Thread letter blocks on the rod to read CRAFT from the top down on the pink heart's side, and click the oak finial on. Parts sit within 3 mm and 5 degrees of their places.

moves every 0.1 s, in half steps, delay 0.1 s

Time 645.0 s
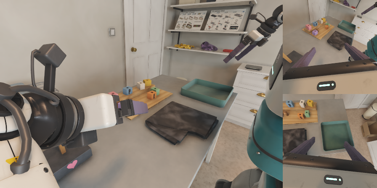C526 R628541449468584545582501557128e719509402 L487552326530549581593466486128e520556233

hold
B496500505
B488500519
L501498497 B476499537
R501498497 L501498495 B466498551
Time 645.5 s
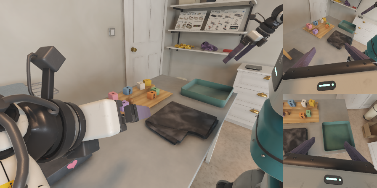C526 R627541448467584544581501559128e719509403 L489552322529550582593466488128e523556230

R501498497 B460498560
B459498562
L500500500 B462498558
B469498547
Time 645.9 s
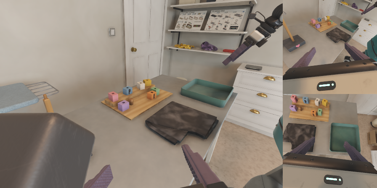C526 R617541436459584537568501573128e716508410 L506552286512549586594466506128e553556205

B480499532
B492500515
R497502502 L496502505 B505500510
R499502503 B518500521
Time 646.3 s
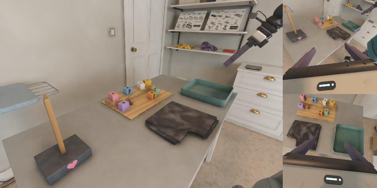C526 R613541431456584533562501579128e713508413 L515551272504549587593466514128e573556193

R498502501 L498502501 B530501538
R495500499 B539502552
R495500499 B546503562
L499500498 B549503567
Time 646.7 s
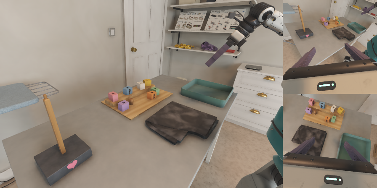C526 R589541432453583528553501585128e691509424 L508551263496549587591466524128e574556191

R497500499 B549503567
B545503562
B539502553
B529501540
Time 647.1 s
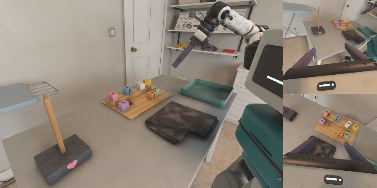C526 R539541423448584517534501594128e645508438 L497552241477549584584466543128e578556185

R504500502 L501500502 B517501524
B506501509
R507498500 L503498501
L501498502
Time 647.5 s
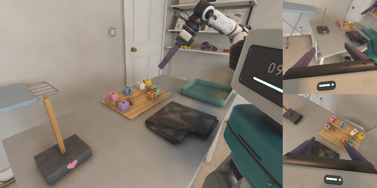C526 R526541419447584514528501596128e626508441 L495552235472549582581466548128e579556183

hold
R498500501
hold
hold
R485508502500504500460
